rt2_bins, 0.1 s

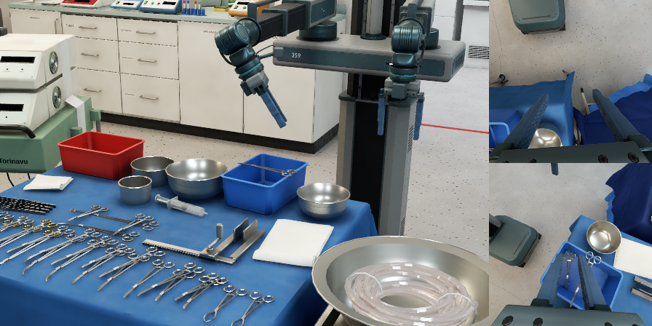R 749 -9 195, -18 49 -85, 94 34 0, 27. L 604 254 160, 0 0 -100, 0 100 0, 80. Camera 2251 610 663, -85 -41 -34, -43 90 0

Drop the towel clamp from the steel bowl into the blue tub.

1 128 128 128 128 128 128 169 128 128 128 128 128 128 0
